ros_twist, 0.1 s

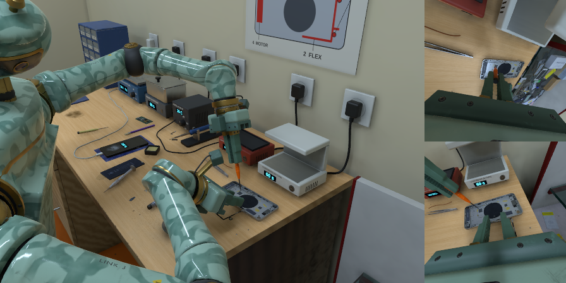R 572 -11 39, 77 29 -56, 35 -94 0, 23. L 613 94 82, 4 -40 -91, 41 -83 38, 10. Base. Camera 346 -630 529, 24 85 -46, 96 -28 -2

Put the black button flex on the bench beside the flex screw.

right_twist: {linear: {x: -0.017, y: -0.001, z: -0.046}, angular: {x: 0.01, y: -0.02, z: -0.03}}
right_gripper: {position: 0.020}
left_twist: {linear: {x: 0.000, y: 0.000, z: 0.000}, angular: {x: 0.00, y: 0.00, z: 0.00}}
left_gripper: {position: 0.000}
cmd_vel: {linear: {x: 0.000, y: 0.000}, angular: {z: 0.00}}
